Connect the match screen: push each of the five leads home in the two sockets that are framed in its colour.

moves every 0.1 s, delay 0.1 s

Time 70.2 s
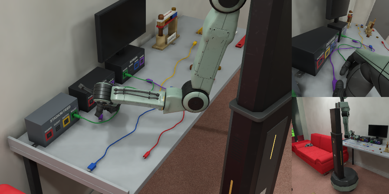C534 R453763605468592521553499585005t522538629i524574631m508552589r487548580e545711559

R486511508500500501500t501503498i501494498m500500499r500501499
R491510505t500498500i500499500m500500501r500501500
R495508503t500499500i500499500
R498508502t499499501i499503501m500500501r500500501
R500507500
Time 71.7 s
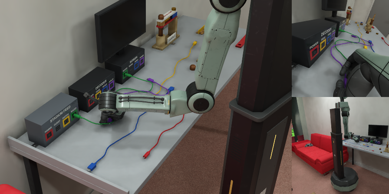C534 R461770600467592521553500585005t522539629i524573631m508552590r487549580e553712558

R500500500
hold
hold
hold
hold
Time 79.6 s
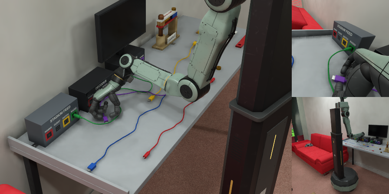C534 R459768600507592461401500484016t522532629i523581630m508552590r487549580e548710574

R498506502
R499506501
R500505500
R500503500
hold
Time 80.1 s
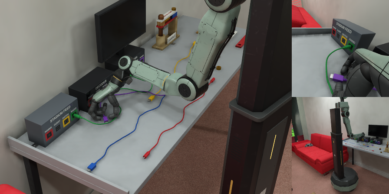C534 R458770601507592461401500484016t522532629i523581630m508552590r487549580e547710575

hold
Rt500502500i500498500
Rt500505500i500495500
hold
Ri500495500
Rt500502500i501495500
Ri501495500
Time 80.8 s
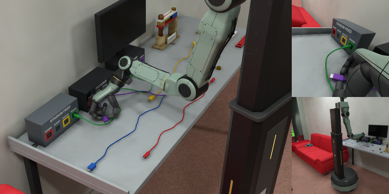C534 R458770601507592461401500484008t522536629i524574631m508552590r487549580e547710575

Rt500502500i501495500
Rt500503500i500495500
Rt500499500i500499500
Rt501504498i501495497m500500498r500500498
Rt501510495i502490494m500499496r500500496
Rt501514493i502487492
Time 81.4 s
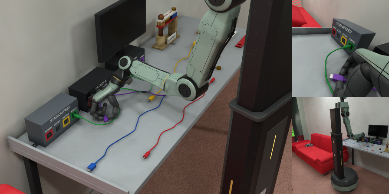C534 R458771601507592461401500484004t522538628i525570630m508552589r487549579e547710575

Rt501509496i502491495m500500496r500500496
Rt500504498i501495497m500500496r500500497
Rm500500496r500500497
Rm500500496r500500497
Rm500500496r500501497
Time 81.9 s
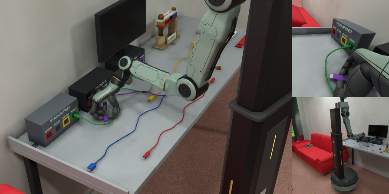C534 R458771601507592461401500484003t522538628i524570630m508552581r487549573e547710575

hold
Rm500500497r500501497
R500498500
R500495500m500501498r500501497
R500490500500502500500
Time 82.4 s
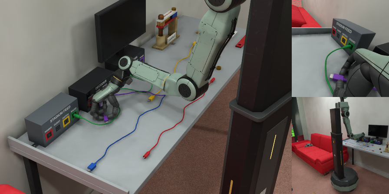C534 R458769601507592461401500484003t522538628i524570630m508552577r487550568e547710575

R501487500500505500500
R501484500500510500500m500501499r500501500
R501481500499513500500
R505477502499516500500t501506498i501494497
R509473505500518500500t501507497i502492496
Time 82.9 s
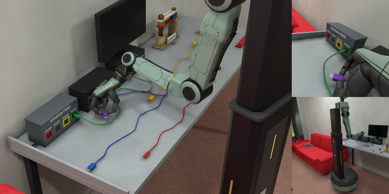C534 R458761601500592460400500500004t522538628i524570630m508554576r487552568e554712569

R514467509500518500500t501509496i502491495
R518463513500518500500t501510496i502490494
R522462516500518500500t501511495i502489493
R524464517500518500500t501512495i502488493
R524468518500518499500t501514495i502486493
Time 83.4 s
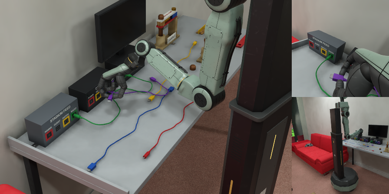C534 R468742608485592463407499536004t523538628i525570630m508554576r487552568e563713561

R525473518500517499500
R525476517500517499500
R524478517500518499500
R524480518500518500500
R524481518500518500500
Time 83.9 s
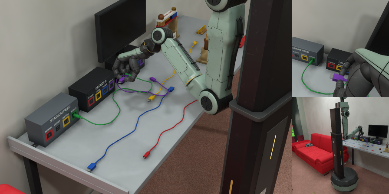C534 R481727617474592471425499566004t522539628i524570631m508554576r487552568e568713555

R524485517500518499500
R524490517500518499500
R524496517500518499500
R521500517500518499500
R514502515500519499500
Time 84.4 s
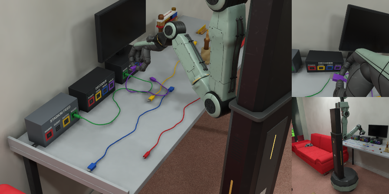C534 R494721627465592481452500588003t522539628i524570631m508554576r487552568e571713549

R506505512500519499500
R497508510501518499500
R490511508501518499500
R487514507500518499500
R487517507500518500500
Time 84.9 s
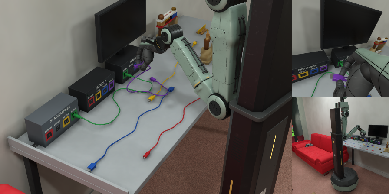C534 R494725634461592495486500599003t522539628i524570631m508554576r487552568e573713549

R487521507500518500500
R487523506501519500500
R487525506501519500500
R487527506500518500500
R487530507500518500500
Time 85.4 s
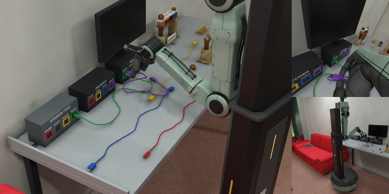C534 R487737638462592509522500598003t522539628i524570631m508554576r487552568e571713554

R487533507500518500500
R487534508500517500500
R487533508500514500500
R486528508500510500500
R485522508500506500500
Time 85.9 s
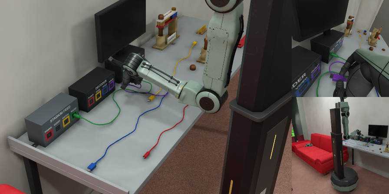C534 R479757643467592521551499586003t522539628i524570631m508554576r487552568e560713561

R488514507
R492508505
R496504503t502512495i503487492
Rt501507497i502491495r500500499
Rt501505498i502493496
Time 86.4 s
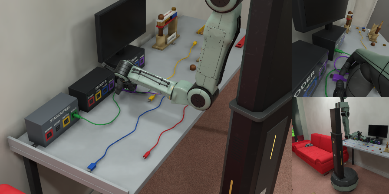C534 R475761646467592521553499585003t522539628i525570631m508554576r487552568e555713564

Ri501493496
R499500500500501500500
R494499504501507499500t500506498
R489498507502512498500
R489499506502509499500t501507498i501492496
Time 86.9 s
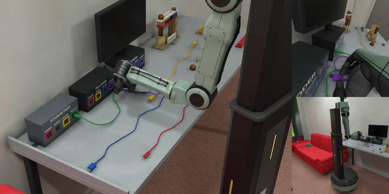C534 R473761647469592525559498581004t522538628i525570631m508554576r487552567e550712566

R492500504t501506498
R496500503
R496499503
R496499503
R496500502
